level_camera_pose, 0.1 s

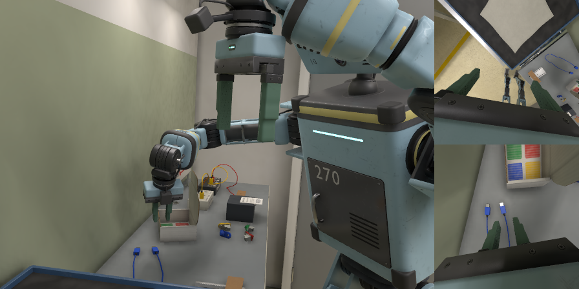R -151 408 1066, -7 95 30, 93 -4 35, 28. L 39 56 509, 0 100 0, -43 0 90, 110. Base. Camera 542, 1 16 99, 100 -5 0
R462602517493595530593496535028 L510514377500600500457500590110 B500500500

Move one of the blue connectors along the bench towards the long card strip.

R462613516487594531592500539028
